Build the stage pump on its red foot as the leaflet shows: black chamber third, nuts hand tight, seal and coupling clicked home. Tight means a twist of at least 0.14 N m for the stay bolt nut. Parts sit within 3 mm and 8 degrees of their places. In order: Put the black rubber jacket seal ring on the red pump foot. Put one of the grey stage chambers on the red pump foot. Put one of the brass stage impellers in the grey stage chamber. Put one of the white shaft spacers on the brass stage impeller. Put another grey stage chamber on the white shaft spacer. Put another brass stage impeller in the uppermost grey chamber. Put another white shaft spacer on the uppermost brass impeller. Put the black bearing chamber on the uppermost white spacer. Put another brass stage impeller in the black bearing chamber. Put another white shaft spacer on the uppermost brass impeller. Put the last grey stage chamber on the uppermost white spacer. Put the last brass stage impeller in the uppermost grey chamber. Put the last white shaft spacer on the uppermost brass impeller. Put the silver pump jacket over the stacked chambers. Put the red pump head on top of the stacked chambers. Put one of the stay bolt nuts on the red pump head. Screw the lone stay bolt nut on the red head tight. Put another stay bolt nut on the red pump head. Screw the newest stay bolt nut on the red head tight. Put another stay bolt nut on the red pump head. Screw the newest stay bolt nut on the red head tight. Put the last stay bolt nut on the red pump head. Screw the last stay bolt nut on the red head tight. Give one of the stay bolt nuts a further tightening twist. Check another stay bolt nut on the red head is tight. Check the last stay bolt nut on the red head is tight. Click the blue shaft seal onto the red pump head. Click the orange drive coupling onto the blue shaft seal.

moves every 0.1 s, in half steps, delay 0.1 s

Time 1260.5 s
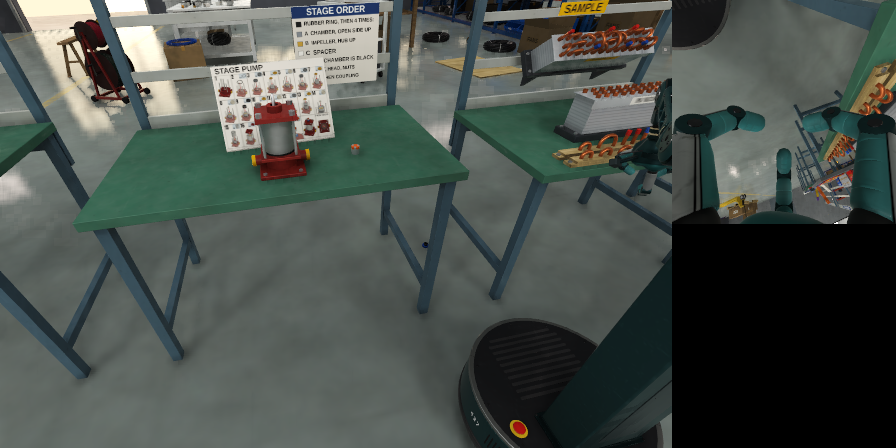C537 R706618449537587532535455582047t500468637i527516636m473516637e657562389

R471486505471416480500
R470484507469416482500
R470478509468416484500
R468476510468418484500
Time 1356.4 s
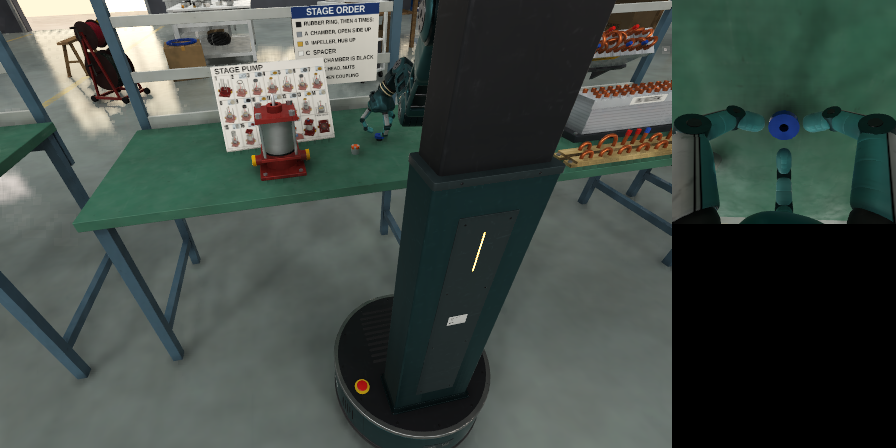C537 R541627561499600500596500472047t500468637i528516636m473516637e556580491

R500512500
hold
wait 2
Rt500505500i496498500m504497500
hold
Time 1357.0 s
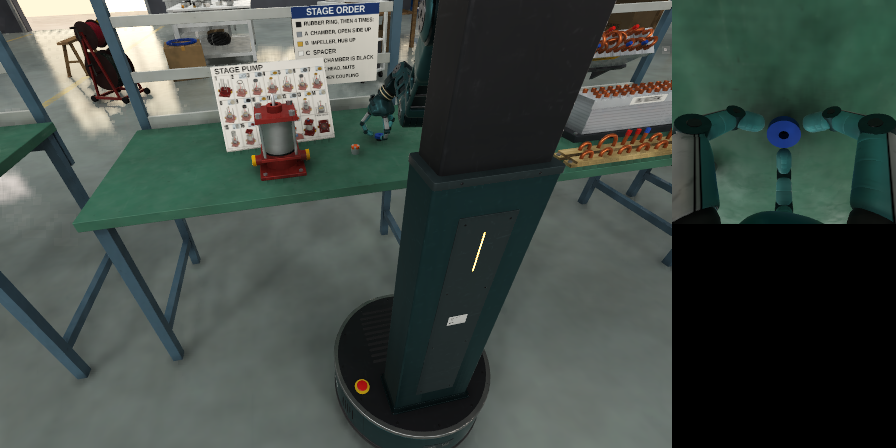C537 R541630561499600500596501472047t500468637i528516636m473516637e556580491

Ri496498500m505497500
Rt500505500i496498500m505497500
Ri496498500
Rt500499500i496498500m501500500
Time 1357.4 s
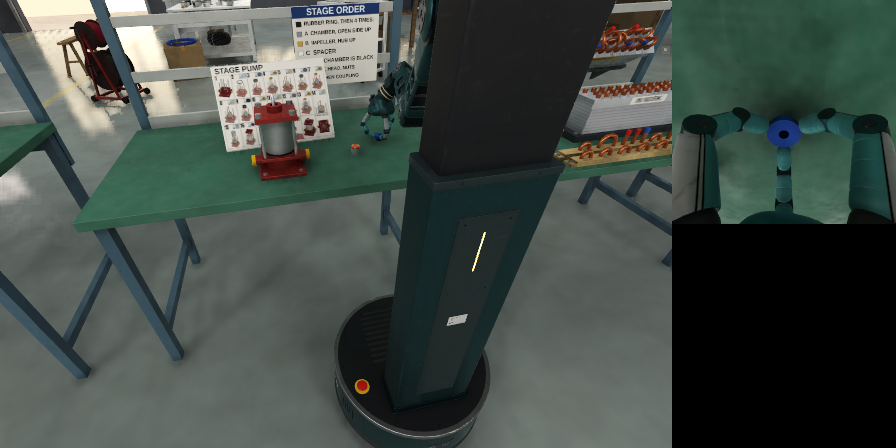C537 R541630561499600500596501472036t500473637i523513636m478513637e556580491

Rt500504497i493496496m508495495
Rt500510493i486492490m515491489
Rt500511493i486492490m515491489
Rt500510494m514492491
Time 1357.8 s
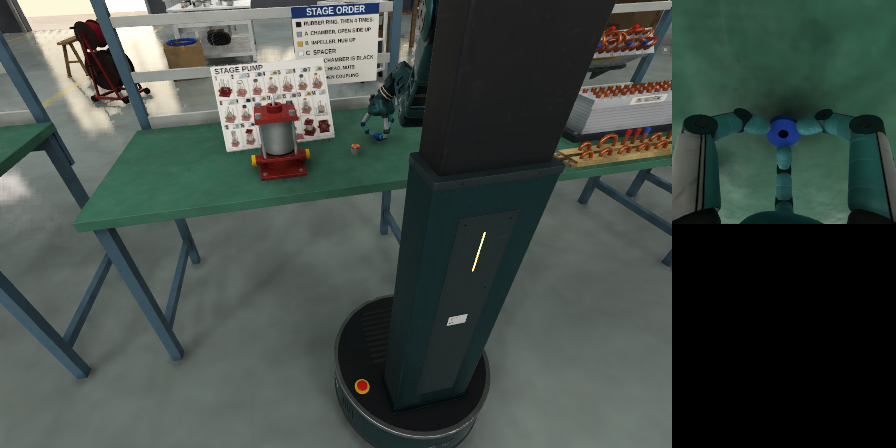C537 R541630561499600500596501472032t500474636i521512636m480512636e556580491

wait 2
R500494500
R500490500
R500482500
R500478500
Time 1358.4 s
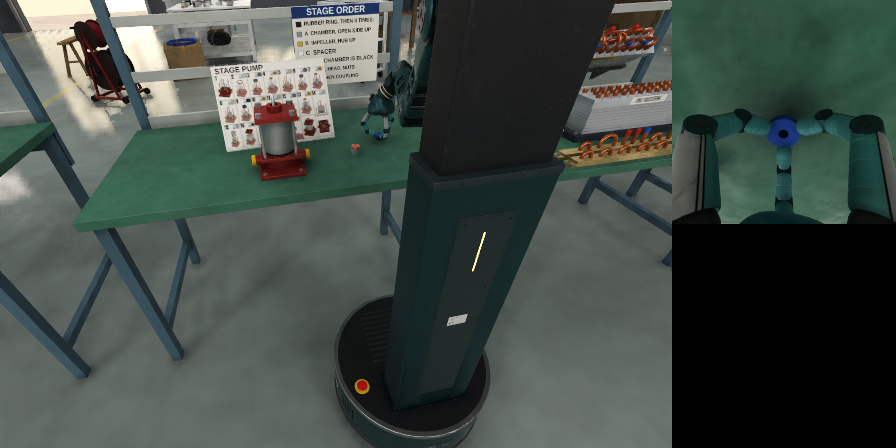C537 R541629561499600500596501472032t500475636i521512636m480512636e556580491

R500476500
R500478500
R500486500
hold
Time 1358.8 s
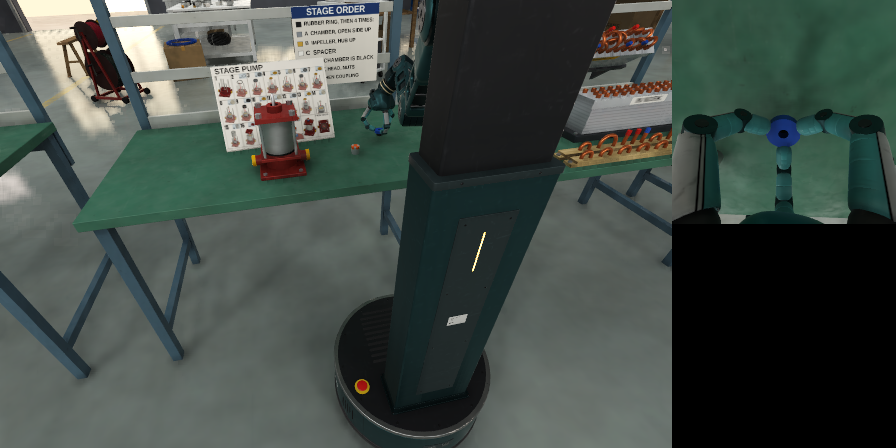C537 R541624561499600500596501472032t500475636i521512636m480512636e556579491

hold
R494484497
R485464493500498500500
R461442480500496500500
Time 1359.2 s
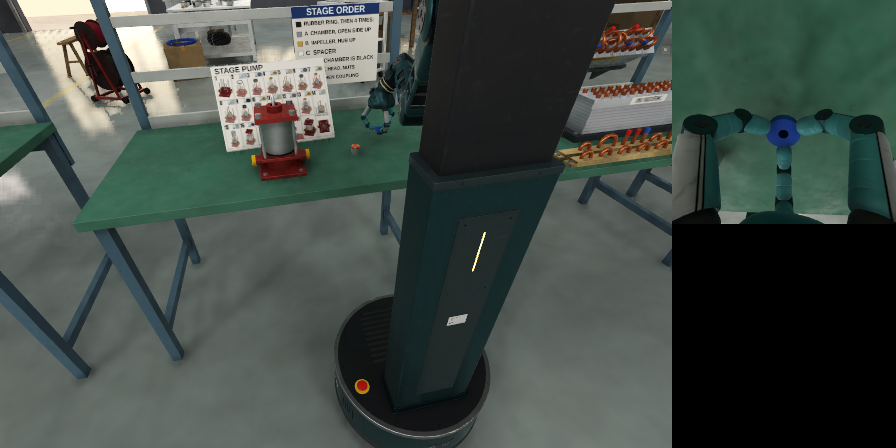C537 R541622561499600500596501472032t500475636i521512636m480512636e556579491

R435426467500494500500
R414420457500494500500t500511494i486491490m514491491
R405422451t500512493i484490488m516490489
R400426448500500502500t500514492i482489487m518489487
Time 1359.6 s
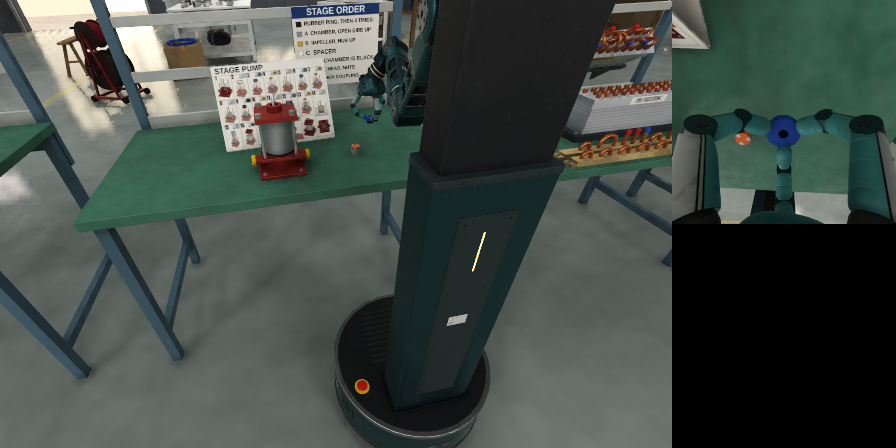C537 R529608555499600501597501475032t500475636i521512636m480512636e550579491

R398426448t500515491i481488486m519488486
R396428448500500502500m519488486
R396430448500500502500m519488486
R396432448499502504500t500513492i483489487m517489488
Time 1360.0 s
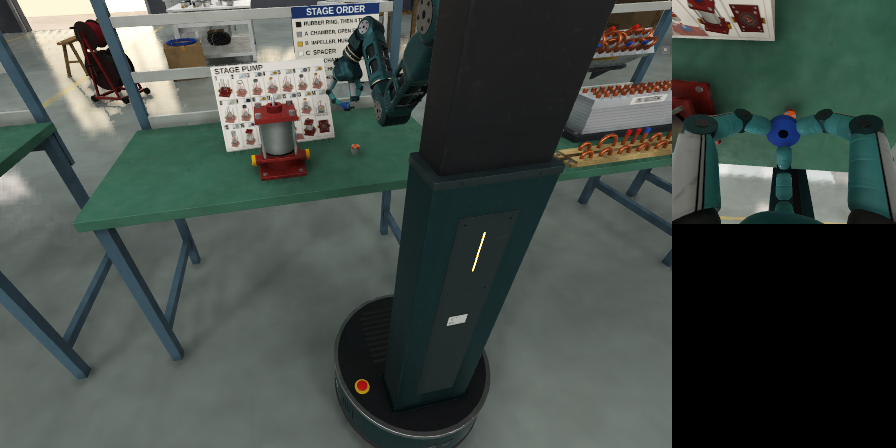C537 R507592544499600501597502475032t500475636i521512636m480512636e538578491

R394434445501506504500t500510494i487491491m513491491
R392436445501510504500i487491491m513491491
R392436445501512504500i487491491m513491491
R393438443501512504500i487491491m513491492
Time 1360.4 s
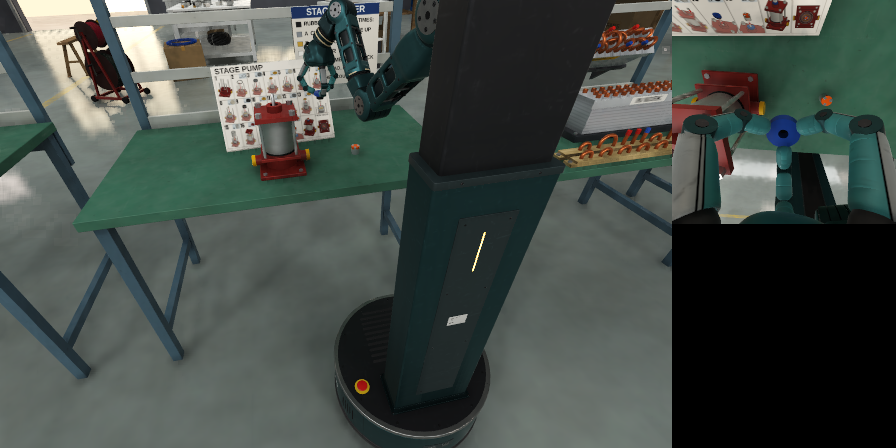C537 R484578533496600502596504471032t500475636i521512636m480512636e523573490

R395444441502510502500i487491491m513491492
R400456436500504500500i487491491m513491492
R410470436501500496500i487491491m513491491
R436490451501496496500i487491491m513491491
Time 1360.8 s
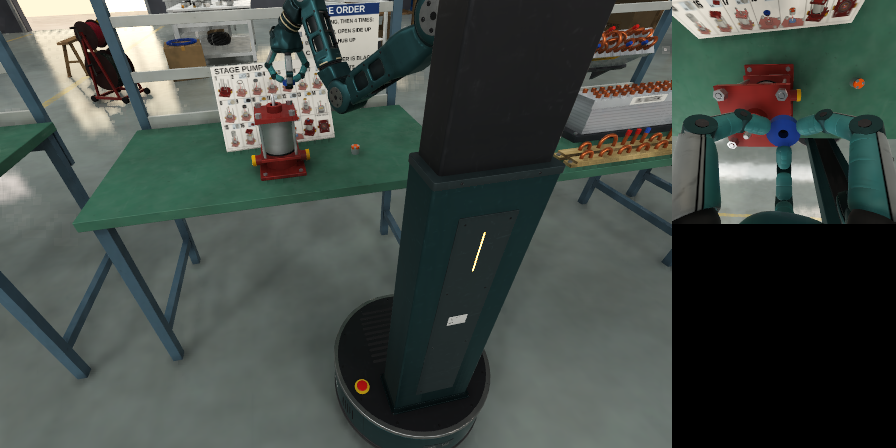C537 R462567521495600503594505465032t500475636i521512636m480512636e506565486

R463504471499496496500i487491491m513491491
R486508489i487491491m513491491
R496502497500498500500i487491491m513491491
Ri487491491m513491491
